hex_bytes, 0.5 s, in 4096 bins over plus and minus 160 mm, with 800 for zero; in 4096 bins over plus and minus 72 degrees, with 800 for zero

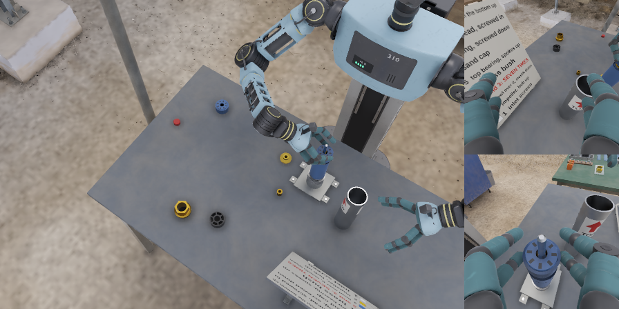R 255 1231 634, 84 50 -21, -24 0 -97, 45, tips 19 -31 131, 19 31 131, -19 31 131, -19 -31 131. L 387 1175 379, -87 50 2, 2 0 100, 112, tips 19 66 131, 19 -66 131, -19 -66 131, -19 66 131. Base. Camera 1477, -3 89 45, 100 3 0

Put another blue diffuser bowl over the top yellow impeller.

7BE80382480080080099A8008008008008008008007FD7F280080B80D800800800800800800000800800800800800800800800800800800800800800800
